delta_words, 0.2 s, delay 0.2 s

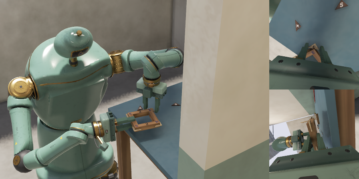R -34 889 1129, 95 0 31, -1 100 0, 19. L 44 880 1209, -1 100 1, 89 2 -46, 39. Camera 1759, -1 55 84, 100 3 0

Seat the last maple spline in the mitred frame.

R right 0 tipaway 0 close 10 L left 3 near 6 close 4
